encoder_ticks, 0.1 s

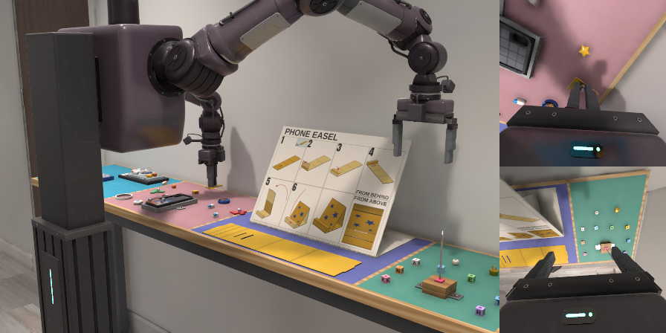R joints -25 125 4 83 -69 35 98, 446 -548 1059, 0 0 -100, 0 -100 0, 110. L joints 87 40 -110 73 -68 4 57, 553 279 844, 0 0 -100, 92 39 0, 10. Torso joints 753. Base. Camera -667 -1124 1285, 69 69 -20, 71 -71 -1
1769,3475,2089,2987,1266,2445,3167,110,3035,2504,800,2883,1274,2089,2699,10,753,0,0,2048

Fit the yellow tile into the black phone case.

1768,3474,2089,2988,1268,2443,3168,110,3080,2525,775,2938,1264,2101,2599,0,754,0,0,2048
